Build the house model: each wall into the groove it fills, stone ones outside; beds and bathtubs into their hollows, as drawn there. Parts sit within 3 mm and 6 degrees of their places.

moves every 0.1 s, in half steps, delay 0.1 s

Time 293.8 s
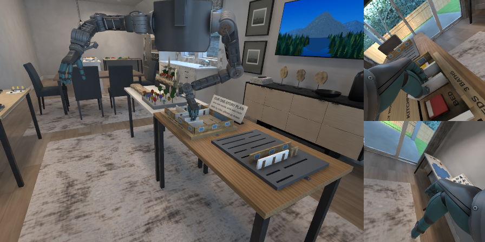C522 R370541485500600500483500402096t515488623i521606624m504606625r487607622e366466595 L520620558501600498457502590004t515464624i524446625m507446625r490457556e592535578

L494510499503500494500
L496506498504500496500
hold
hold
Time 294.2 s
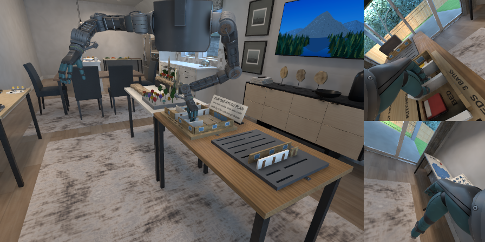C522 R370541485500600500483500402096t515488623i521606624m504606625r487607622e366466595 L520621558504600500457502590003t515464624i524446625m507446624r490457556e590536578

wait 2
Lt501493498i499503499m499504498
Lt500499500i500501500m500501500
Lt500502500i500498500m500498500
Lt500504500i500496500m501496500
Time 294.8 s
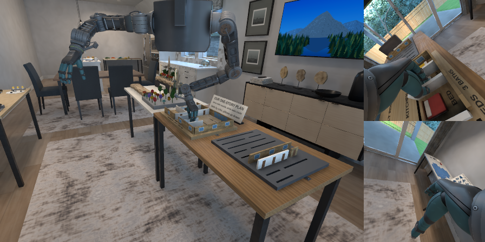C522 R370541485500600500483500402096t515488623i521606624m504606625r487607622e366466595 L520621558504600500457502590005t515466625i524446625m507446625r490457556e590536578

Lt500510500i502486501m500487500r500501502
Lt500514499i500484500m500484500r500502506
Lt500509500r500502508
Li499495500r500502506
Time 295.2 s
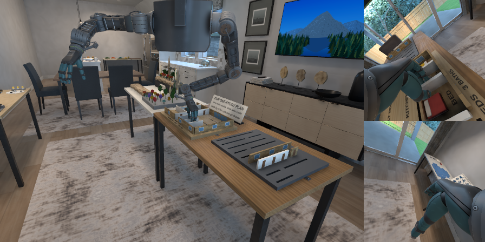C522 R370541485500600500483500402096t515488623i521606624m504606625r487607622e366466595 L520622558504600500457502590033t515478624i524430625m507430625r490459561e590536578

Li499499500r500501504
Lm499500500r500500503
Lm499500501r500500502
hold
L500488500
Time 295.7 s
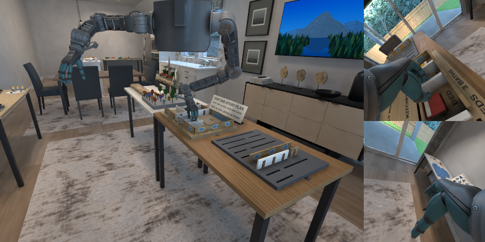C522 R370541485500600500483500402096t515488623i521606624m504606625r487607622e366466595 L520622558504600500457502590035t515478624i524429625m506428625r490460566e590536578

L500468500e512496497
L509448491
L522434472
L538442451
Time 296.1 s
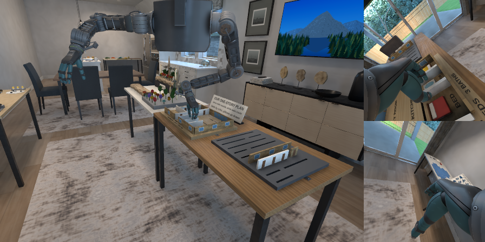C522 R370541485500600500483500402096t515488623i521606624m504606625r487607622e366466595 L521614557504600500457502590035t515478624i523429625m506428626r490460566e593535577

L554466429498500500500
L565488416
L569496412e564482446
L569498412498502500500
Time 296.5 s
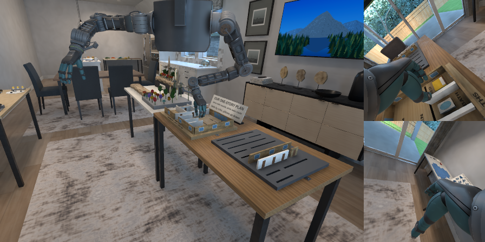C522 R370541485500600500483500402096t515488623i521606624m504606625r487607622e366466595 L533607542504600500457502590035t515478624i523429625m506428626r490460566e605531572

L569500412
L569500414498500500500
L567500414
L569498416
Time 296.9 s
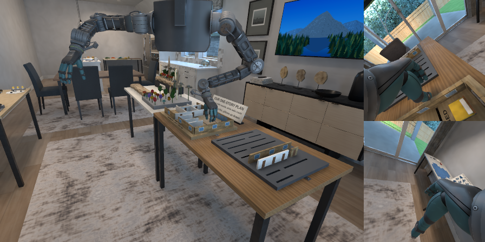C522 R370541485500600500483500402096t515488623i521606624m504606625r487607622e366466595 L550607521504600499457503590035t515478624i523429625m506428626r490460566e620523558

L573498420498500500500e549458444
L578500421e547452442
L580500423e544446446
L580500427e540442450
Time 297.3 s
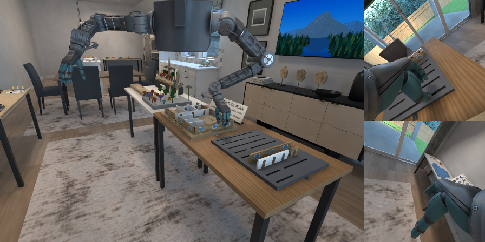C522 R370541485500600500483500402096t515488623i521606624m504606625r487607622e366466595 L566607505504600498457503590035t515478624i523429625m506428626r490460566e630513547

L584500431498500500500e536440451
L587500434
L589500438
L591500440
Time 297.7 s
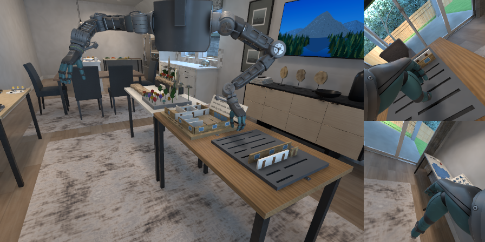C522 R370541485500600500483500402096t515488623i521606624m504606625r487607622e366466595 L585607490503600497456504590035t515478624i523429625m506428626r490460566e637500537

L594500444
L596500448498500500500
L596500450
L598500454
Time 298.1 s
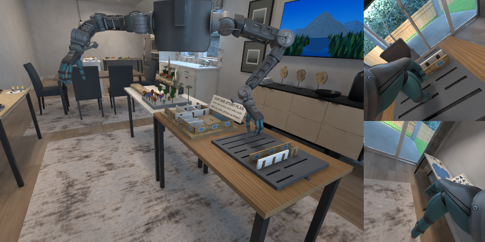C522 R370541485500600500483500402096t515488623i521606624m504606625r487607622e366466595 L606607479503600497456504590035t515478624i523429625m506428626r490460566e641487530

L598500454
L601500457
L601500457
L603502457498500500500
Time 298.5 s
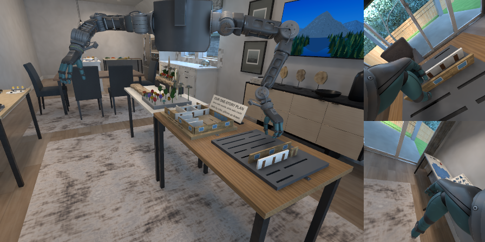C522 R370541485500600500483500402096t515488623i521606624m504606625r487607622e366466595 L625607471503600497456505590035t515478624i523429625m506428626r490460566e641481526

L601502455
L595510460
L581522465
L556532479
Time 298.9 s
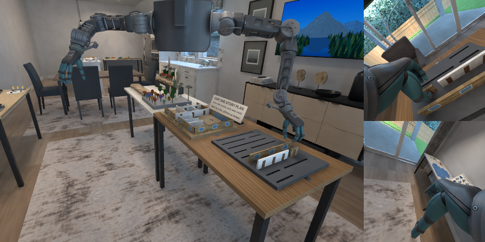C522 R370541485500600500483500402096t515488623i521606624m504606625r487607622e366466595 L645609462503600496456505590035t515478624i523429625m506428626r490460566e641480525

L525528490
L506518498
hold
L498502500
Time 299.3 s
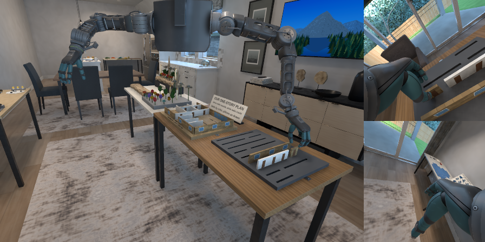C522 R370541485500600500483500402096t515488623i521606624m504606625r487607622e366466595 L651614460503600496456505590035t515478624i523429625m506428626r490460566e641488528

hold
hold
hold
L502520500t500495500i500504500m500506500
L502540500
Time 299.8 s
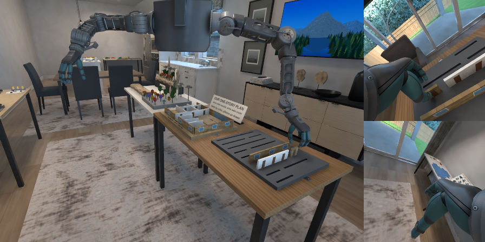C522 R370541485500600500483500402096t515488623i521606624m504606625r487607622e366466595 L650614460503600496456505590035t515478624i523429625m506428626r490460566e640490529

L500544502502500500500t500495500i500504500m500506500
L500534500t500495500i500504500m500506500
L502518500t500496500i500504500m500506500
Lt500496500i500504500m500506500
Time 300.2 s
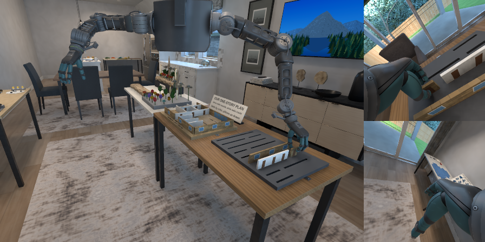C522 R370541485500600500483500402096t515488623i521606624m504606625r487607622e366466595 L650622460503600497456504590021t515472624i524435625m506436626r490460566e638498531

Lt500496500i500504500m500506499
Lt500495500i500504500m500506500
Lt500495500i500504500m500505500
Lt500495500i500504500m500505500
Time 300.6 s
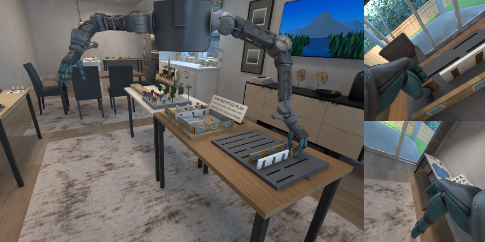C522 R370541485500600500483500402096t515488623i521606624m504606625r487607622e366466595 L650623461503600497456504590010t515467624i524440625m506444626r490460566e638498531

Lt500497500i500505500m500501500
Lt500500499i500505500
Li500505500
Lt500497499i500501500m500502499
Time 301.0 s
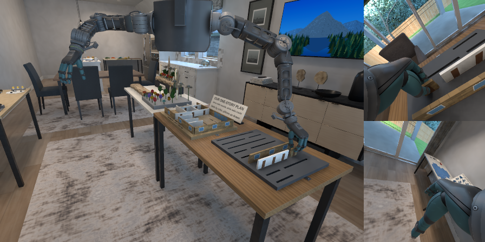C522 R370541485500600500483500402096t515488623i521606624m504606625r487607622e366466595 L650622460503600497456504590006t515465625i524444626m506445626r490460566e638498531

Lt500491498i499501499m500504498r500500499
Lt501485496i499503498m500507497r500500497
Lt501483495i499506497m499508496
Lt501485495i499507497r500500497
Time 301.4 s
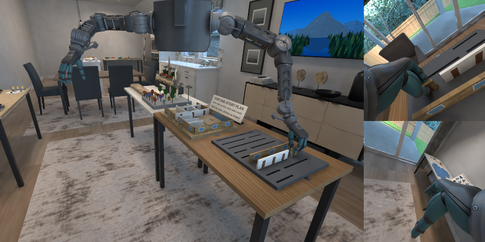C522 R370541485500600500483500402096t515488623i521606624m504606625r487607622e366466595 L650623461503600497456504590004t515463624i523444625m507445626r490460564e638498531

L500498498m499509496r500500497
L500482498
L498462500r500500497
L496434500
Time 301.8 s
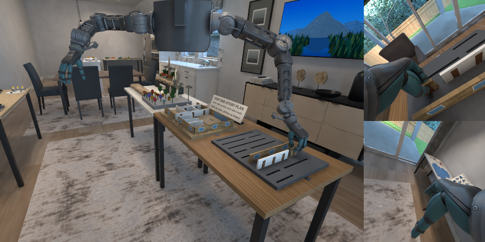C522 R370541485500600500483500402096t515488623i521606624m504606625r487607622e366466595 L650621460503600497456504590003t515463624i524445625m506445626r490460561e638497530

L484416499r500499497
L460414497500502502500
L432428500
L408458502500504500500r500499498
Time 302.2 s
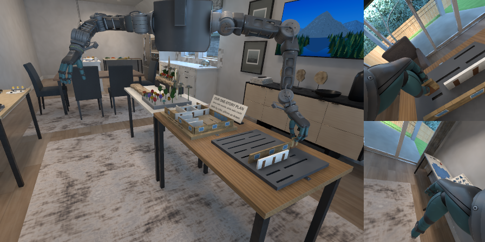C522 R370541485500600500483500402096t515488623i521606624m504606625r487607622e366466595 L647605460503600496456505590003t515463624i524445625m506445626r490459558e641477523

L396484501500508500500
L390498501502514500500
L390498499500518500500r499499499
L391498497500520500500
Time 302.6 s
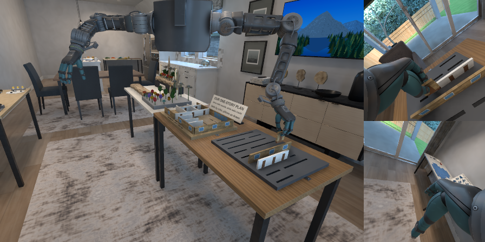C522 R370541485500600500483500402096t515488623i521606624m504606625r487607622e366466595 L626600460503600496461505592003t515463624i524445625m506445626r490458556e641474521

L392500499500524502500
L390500499500526502500
L392500499498526500500
L392500499498526500500
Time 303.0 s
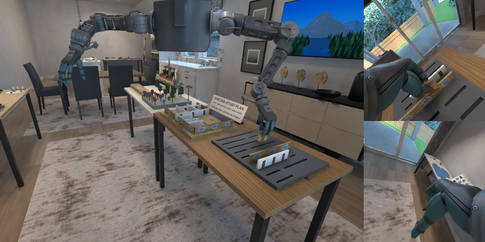C522 R370541485500600500483500402096t515488623i521606624m504606625r487607622e366466595 L599600459502600496480504598003t515463624i524445625m506445626r489457555e640488527

L392500501500526500500
L392498505500526500500e480560506
L392500509500526500500
L393500515500526502500
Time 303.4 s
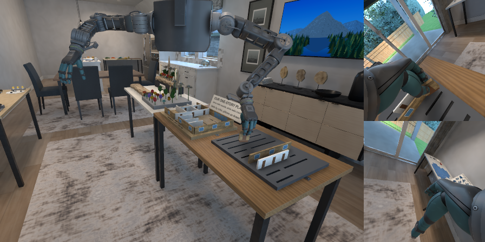C522 R370541485500600500483500402096t515488623i521606624m504606625r487607622e366466595 L579600460502600495496505600003t515463624i524445625m506445626r489457555e638498529

L394500523500526502500
L396500533500526500500
L399500539500526500500
L402500548500526502500
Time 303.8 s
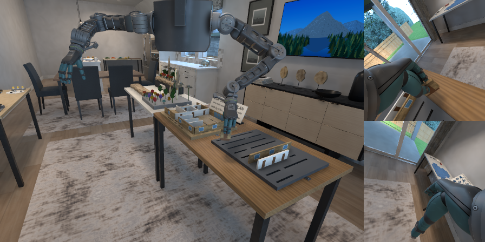C522 R370541485500600500483500402096t515488623i521606624m504606625r487607622e366466595 L553600465500600495518505598003t515463624i524445625m506445626r489457555e630514531

L406500556500526502500e470542505
L413500566500526500500e472538506
L418500571500526500500e473536512
L425500581500524502500t502486496m499509495e475532518
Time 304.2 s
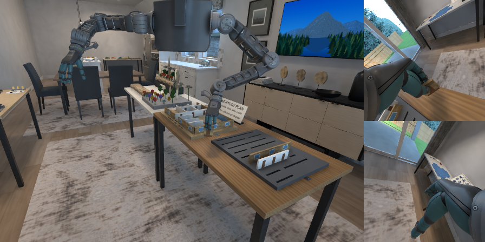C522 R370541485500600500483500402096t515488623i521606624m504606625r487607622e366466595 L533599477499600495537505593003t515463624i524445625m506445626r489457555e624522533

L433500586500524502500e478526522
L441500589500526500500e482520524
L446502593500526500500e484518525
L452502598500526500500e486514527
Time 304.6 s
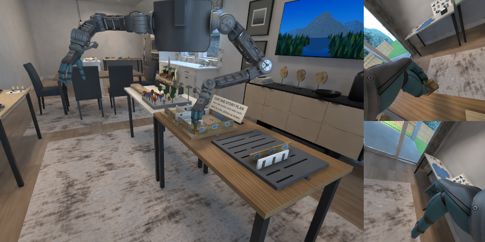C522 R370541485500600500483500402096t515488623i521606624m504606625r487607622e366466595 L520599493498600495551505586003t516464625i524445625m506446625r489457555e620526536

L458500602500526500500e488510529
L465500603500526502500e492506529
L469500605502526502500
L471500607502526500500
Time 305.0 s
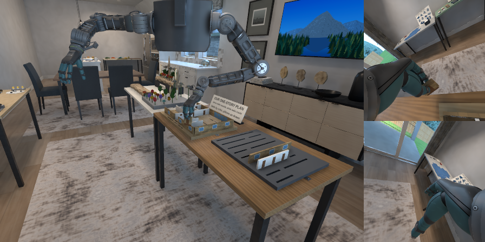C522 R370541485500600500483500402096t515488623i521606624m504606625r487607622e366466595 L510600517496600495569506572003t516464625i524445625m506446625r489457555e617529544

L471500605500526500500
L471502607500526500500
L471500607500526500500e482510528
L471502605502524500500e480512528
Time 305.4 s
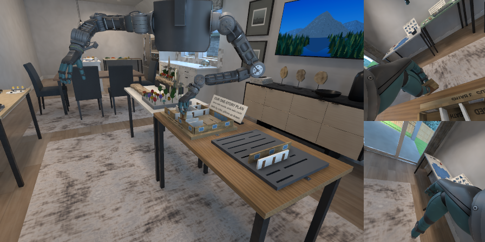C522 R370541485500600500483500402096t515488623i521606624m504606625r487607622e366466595 L504599537496600496580506560003t516464625i524445625m506446625r489457555e615530550

L471502605502522500500e477512534
L473502607502518500500e473512540
L473502605500512500500e470510545
L474510597500508500500
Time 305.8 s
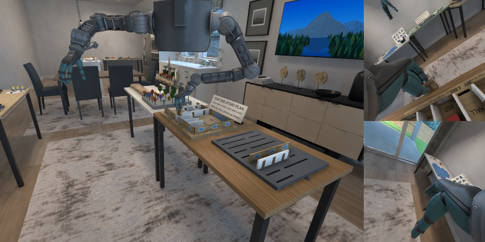C522 R370541485500600500483500402096t515488623i521606624m504606625r487607622e366466595 L498600560495600497588505546003t516464625i524445625m506446625r489457555e611533557

L477516584
L486520549
L496520518
Lt500486495
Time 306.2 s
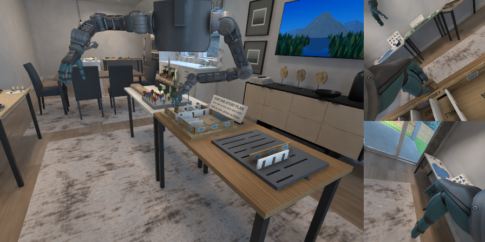C522 R370541485500600500483500402096t515488623i521606624m504606625r487607622e366466595 L493603577495600497590506543003t516464625i524445625m506446625r489457555e604534566

L500504498
hold
hold
hold
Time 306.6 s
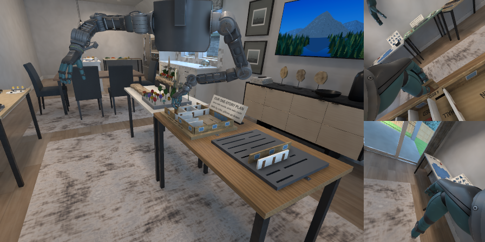C522 R370541485500600500483500402096t515488623i521606624m504606625r487607622e366466595 L493604577495600497590506543003t516464625i524445625m506446625r489457555e604535565

L498502498502504496500
L494504497503508490500
L492504497505510488500
L492502499505510490500
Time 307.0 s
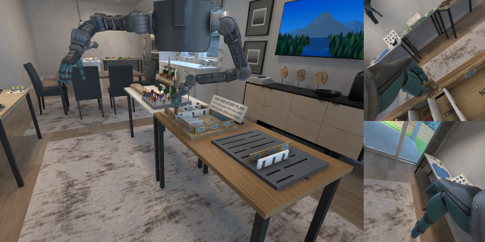C522 R370541485500600500483500402096t515488623i521606624m504606625r487607622e366466595 L493605577501600499592500539003t516464625i524445625m506446625r489457555e602536565

L496506498503506494500
L498512500
L500528500m500507497
L500540500
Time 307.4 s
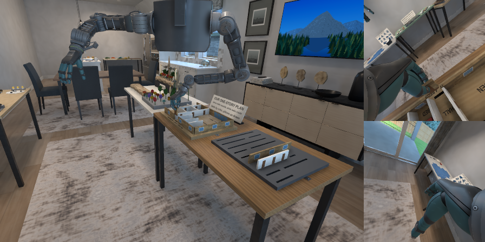C522 R370541485500600500483500402096t515488623i521606624m504606625r487607622e366466595 L492608577504600501593496536003t516464625i524445625m506446625r489457555e600537564

L500544500
L500542500
L500532498
L500518498
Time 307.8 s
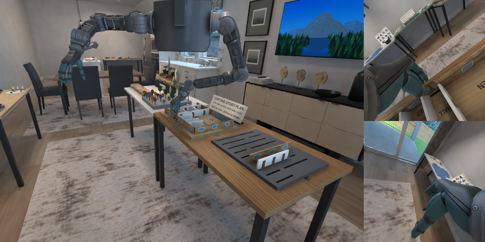C522 R370541485500600500483500402096t515488623i521606624m504606625r487607622e366466595 L492616576504600500593497536003t516463625i524445625m507446626r489457555e598539564

hold
L500502502
hold
hold
Lm499508496
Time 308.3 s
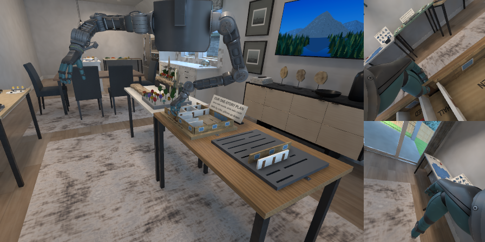C522 R370541485500600500483500402096t515488623i521606624m504606625r487607622e366466595 L492617576504600501593497536003t516463625i524445625m507446626r489457555e598539564

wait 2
L506500499504498506500
L510502497509496509500
L510504497509498507500
L502506498e503502488
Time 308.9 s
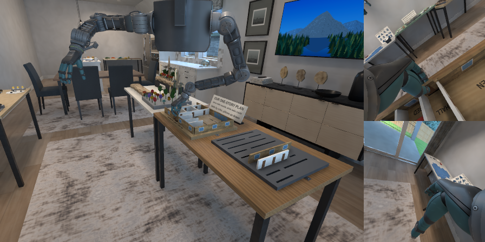C522 R370541485500600500483500402096t515488623i521606624m504606625r487607622e366466595 L493618576499600505593499538003t516463625i524445625m507446626r489457555e600538562

L500506498500500500500e499504490
L502506496
L502508500498500498500
L498512502494500497500
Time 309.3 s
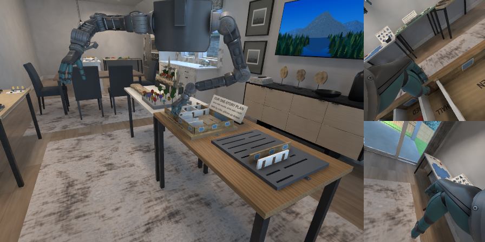C522 R370541485500600500483500402096t515488623i521606624m504606625r487607622e366466595 L494619576499600505593499538003t516463625i524445625m507446626r489457555e600538561

L497514506492500495500
L497512506492500495500
L498506504
hold
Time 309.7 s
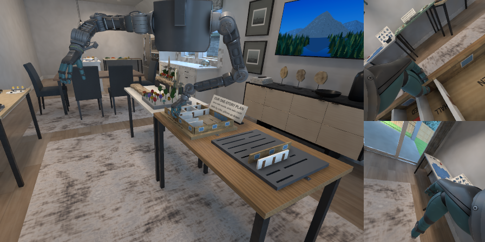C522 R370541485500600500483500402096t515488623i521606624m504606625r487607622e366466595 L493621577502600499593498538003t516463625i524445625m507446626r489457555e597539563

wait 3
Lt500493498i499503499m499504498
Lt499500500i500501500m500501500
Lt500502500i500498500m500498500
Lt500504500i500496500m500496500
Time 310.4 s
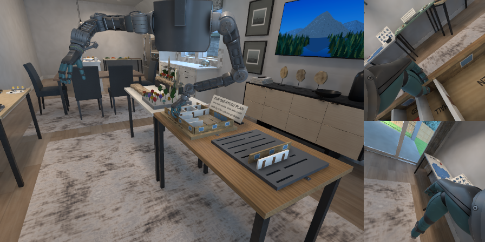C522 R370541485500600500483500402096t515488623i521606624m504606625r487607622e366466595 L493621577502600500593498538005t516465625i524444625m507445626r489457555e597539563

Lt500509499i501488500m500487499r500501503
Lt500514499i500485500m500483499r501502506
Lt500510500i500489500m500487500r501502508
Lm499494500
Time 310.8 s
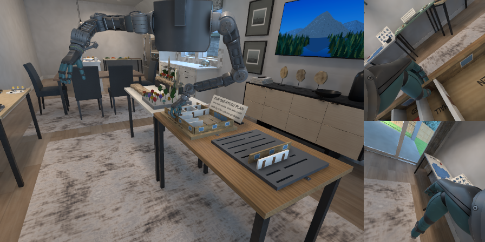C522 R370541485500600500483500402096t515488623i521606624m504606625r487607622e366466595 L493621577502600500593498538024t516473624i524434625m507434625r489458558e597539563

Lr500501505
hold
Lr500500502
hold
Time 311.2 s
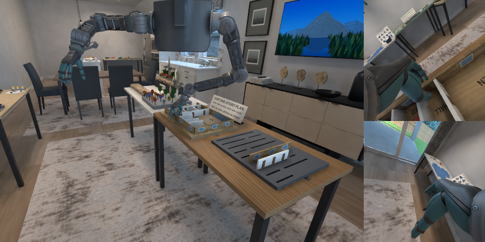C522 R370541485500600500483500402096t515488623i521606624m504606625r487607622e366466595 L493621577502600500593498538035t515478625i524429625m506428625r490460566e597539563

L500488500
L500468500
L507448489
L519434466498500500500
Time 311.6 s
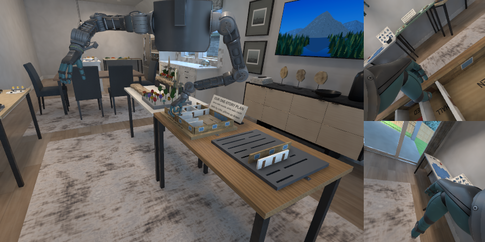C522 R370541485500600500483500402096t515488623i521606624m504606625r487607622e366466595 L493617577502600500593498538035t515478625i524429625m506428625r490460566e598539564

L533444439498496500500
L545468416498490500500
L552490403500484500500e552476453
L556498399500478502500e548474456
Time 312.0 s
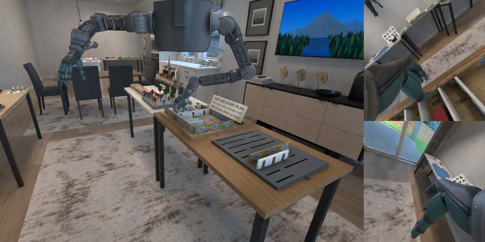C522 R370541485500600500483500402096t515488623i521606624m504606625r487607622e366466595 L501607563502600499591498542035t515478625i524429625m506428625r490460566e608534559

L556500399498472502500e543472466
L556500403498468502500e538472475
L556500401498466500500e534472477
L556500401498464500500e530472477
